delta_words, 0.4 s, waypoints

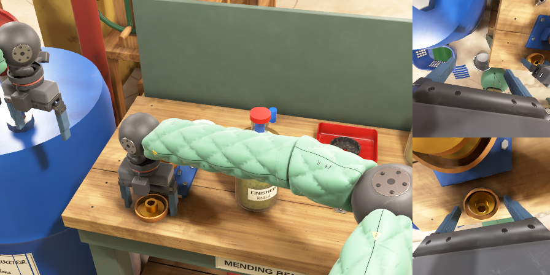R -152 847 788, 0 100 0, 97 0 -25, 98. L -384 688 878, 0 100 0, 93 0 -36, 110. Camera 1687, -2 64 77, 100 3 0

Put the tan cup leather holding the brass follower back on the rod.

R down 4 near 1 tipaway 0 L right 0 tipaway 0
